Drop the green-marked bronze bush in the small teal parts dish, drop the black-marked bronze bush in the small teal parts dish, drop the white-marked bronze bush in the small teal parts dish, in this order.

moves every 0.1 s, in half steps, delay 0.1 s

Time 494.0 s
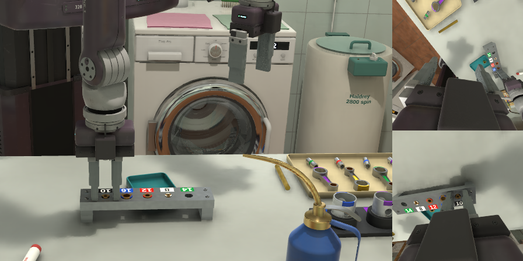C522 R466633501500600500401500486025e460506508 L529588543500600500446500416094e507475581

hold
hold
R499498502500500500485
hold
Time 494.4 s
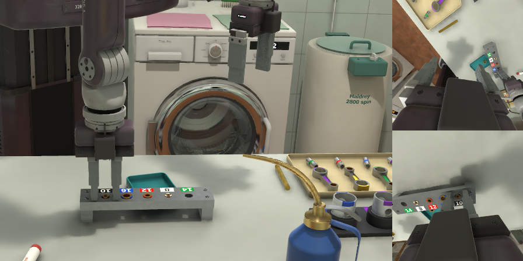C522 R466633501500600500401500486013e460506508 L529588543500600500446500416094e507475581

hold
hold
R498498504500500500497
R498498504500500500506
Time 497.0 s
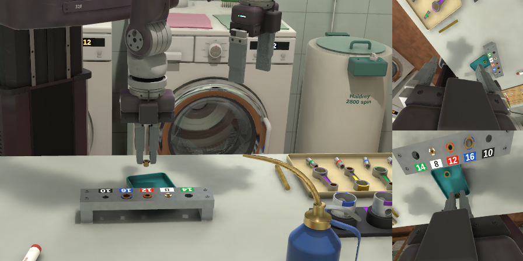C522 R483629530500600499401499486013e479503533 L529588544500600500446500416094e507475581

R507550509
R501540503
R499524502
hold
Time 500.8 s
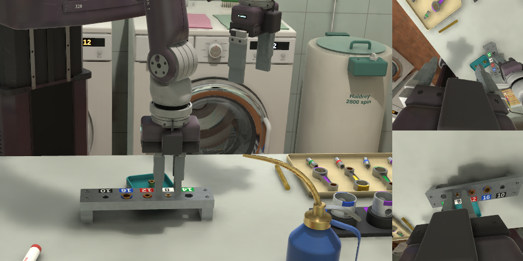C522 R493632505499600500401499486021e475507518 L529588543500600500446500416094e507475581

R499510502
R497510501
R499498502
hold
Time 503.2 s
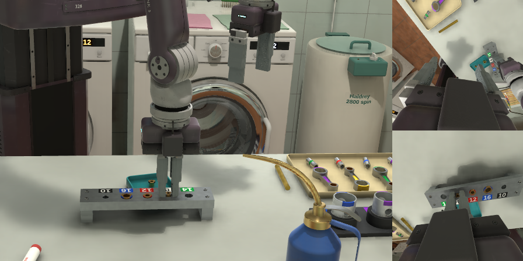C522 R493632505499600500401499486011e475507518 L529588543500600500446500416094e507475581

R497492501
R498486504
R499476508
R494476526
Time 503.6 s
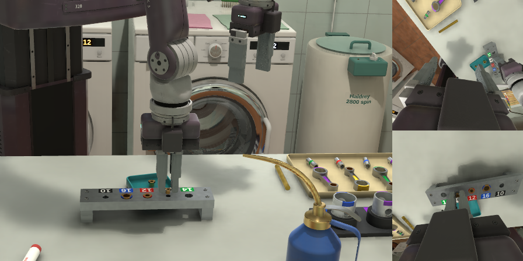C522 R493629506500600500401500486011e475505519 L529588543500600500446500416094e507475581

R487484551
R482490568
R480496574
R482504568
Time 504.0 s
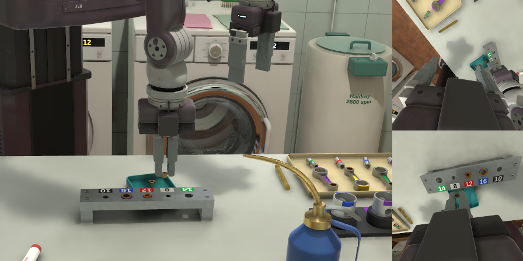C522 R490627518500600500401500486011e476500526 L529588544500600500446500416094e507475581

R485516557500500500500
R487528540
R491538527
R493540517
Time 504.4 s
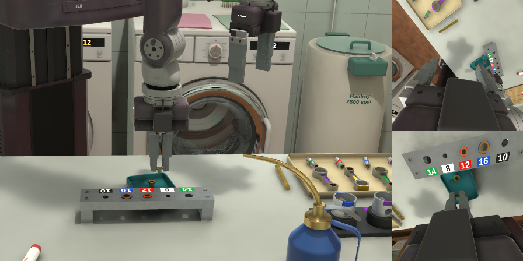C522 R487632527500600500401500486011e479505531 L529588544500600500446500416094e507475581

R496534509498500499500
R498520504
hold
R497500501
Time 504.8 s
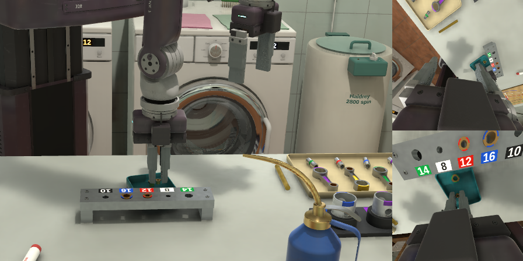C522 R487637528500600500401500486011e481510531 L529588544500600500446500416094e507475581

hold
hold
R500498500500500500508
hold
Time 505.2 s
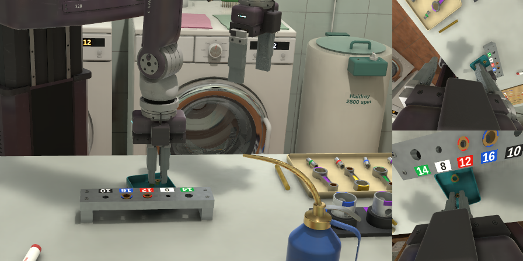C522 R487637528500600500401500486013e481510531 L529588544500600500446500416094e507475581

hold
hold
hold
R499488502
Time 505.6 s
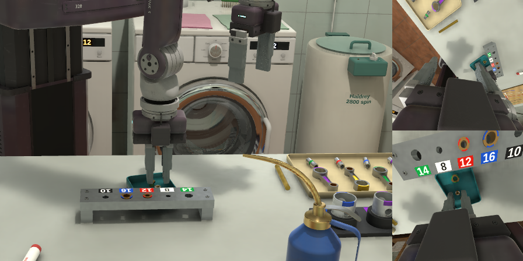C522 R487637528500600500401500486019e481510531 L529588544500600500446500416094e507475581

R499472502
R497450501
R497428501500500500540e492432503 Le500502500
R499428502500500500540
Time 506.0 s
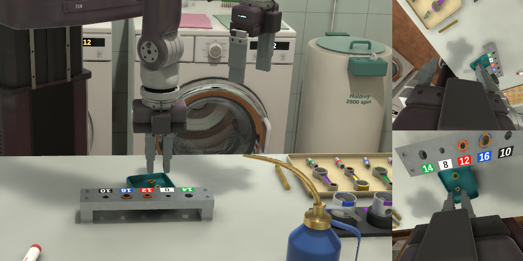C522 R487628528500600500401500486031e479500532 L529588544500600500446500416094e507475581

R499444502500500500540
R497460503500500500535
R499462502
R497464501
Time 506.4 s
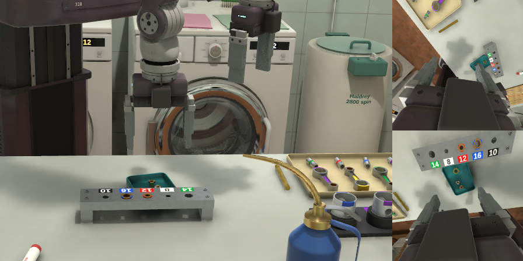C522 R487618528501600500401501486094e477491533 L529588544500600500446500416094e507475581

R497462501
R497458501
R499466502499500502500
R499482502
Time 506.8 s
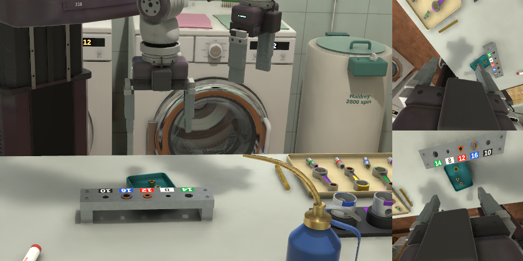C522 R487610528500600500401500486094e473484534 L529588544500600500446500416094e507475581

hold
hold
hold
R497498501
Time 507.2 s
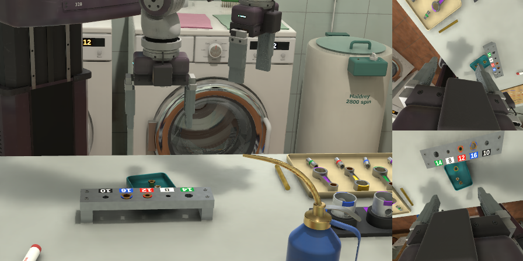C522 R487610528500600500401500486094e473484535 L529588544500600500446500416094e507475581

hold
hold
hold
hold
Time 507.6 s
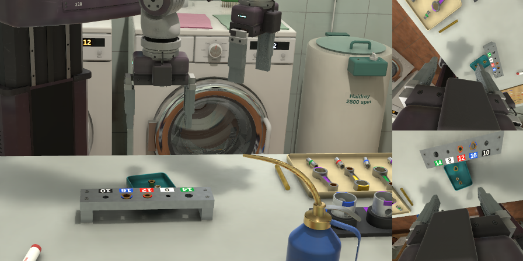C522 R487610528500600500401500486094e473483535 L529588544500600500446500416094e507475581

hold
hold
hold
hold
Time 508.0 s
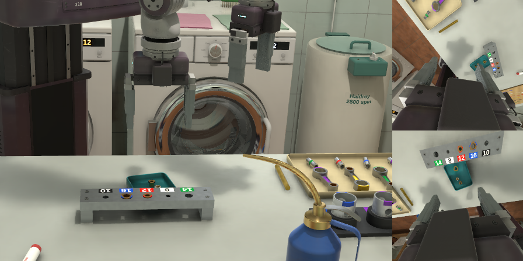C522 R487610528500600500401500486094e473483535 L529588544500600500446500416094e507475581

done
